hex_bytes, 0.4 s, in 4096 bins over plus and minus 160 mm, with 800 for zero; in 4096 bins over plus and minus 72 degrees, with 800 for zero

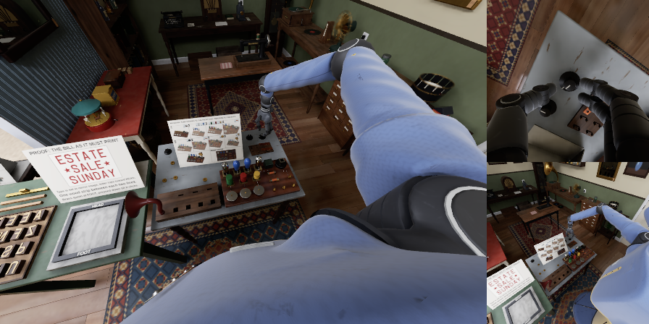R 138 828 862, 0 100 -1, 65 -1 -76, 40, tips 0 -32 177, 15 31 178, -15 30 178. Base. Head -20 54. Camera 888, 0 82 58, 100 0 0

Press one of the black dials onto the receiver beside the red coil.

7F77FC81B800800800BD3800800800800800800800800800800800800800800
